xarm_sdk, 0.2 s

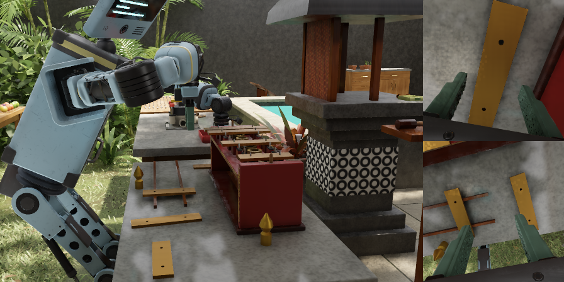R 383 -260 281, 1 1 -100, 0 -100 -1, 54. L 564 222 69, 0 -1 -100, 0 -100 1, 66. Base. Camera 273 -1517 506, 14 97 -22, 99 -14 -1
right.set_servo_cartesian([383.2, -259.7, 281.1, -179.4, -0.5, -0.3])
right.set_gripper_position(415)
left.set_servo_cartesian([563.9, 222.1, 68.7, 179.5, 0.1, 0.1])
left.set_gripper_position(508)
base.move(0.0, 0.0, 0.0)

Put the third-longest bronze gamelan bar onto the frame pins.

right.set_servo_cartesian([356.4, -291.9, 284.6, -179.5, -0.2, -0.2])
left.set_servo_cartesian([567.4, 221.2, 64.1, 179.4, -0.2, 0.1])
base.move(0.0, -0.1, 0.0)
